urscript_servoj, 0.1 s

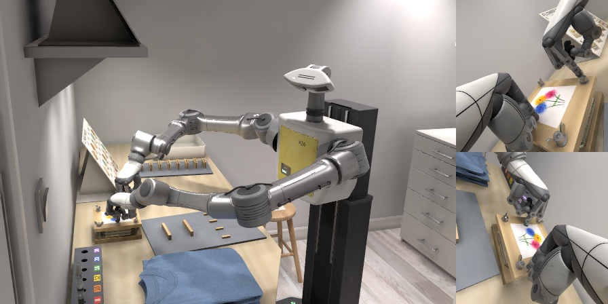R joints 53 74 -55 113 71 -52 23, 653 -304 81, 0 0 -100, 85 52 0, 0, tips 23 48 87, 18 55 136, 7 47 80, -11 43 71. L joints 77 21 -80 78 52 -26 40, 731 -188 70, 14 -34 -93, -57 74 -35, 0, tips 22 -47 87, 18 -53 135, 7 -47 81, -11 -44 71. Torso joints 625. Base. Camera 1098 1233 772, -47 -83 -30, -88 48 2
servoj([0.9267, 1.2897, -0.9667, 1.9769, 1.2314, -0.9031, 0.4060]) # right
rq_move(255) # right
set_thumb([0.023, 0.048, 0.087]) # right
set_index([0.018, 0.055, 0.136]) # right
set_middle([0.007, 0.047, 0.080]) # right
set_ring([-0.011, 0.043, 0.071]) # right
servoj([1.3485, 0.3732, -1.3937, 1.3612, 0.9118, -0.4470, 0.6999]) # left
rq_move(255) # left
set_thumb([0.022, -0.047, 0.087]) # left
set_index([0.018, -0.053, 0.135]) # left
set_middle([0.007, -0.047, 0.081]) # left
set_ring([-0.011, -0.044, 0.071]) # left
set_torso([0.625])
set_base([0.000, 0.000, 0.0000])

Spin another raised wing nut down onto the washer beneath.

servoj([0.8863, 1.3400, -0.9542, 2.0574, 1.2095, -0.8924, 0.4482]) # right
set_index([0.019, 0.051, 0.134]) # right
set_middle([0.007, 0.047, 0.081]) # right
set_ring([-0.010, 0.043, 0.071]) # right
servoj([1.3436, 0.3499, -1.4153, 1.3221, 0.9328, -0.4401, 0.6811]) # left
set_thumb([0.023, -0.047, 0.087]) # left
set_index([0.016, -0.067, 0.137]) # left
set_middle([0.006, -0.047, 0.081]) # left
set_torso([0.624])
set_base([0.000, 0.000, -0.0004])
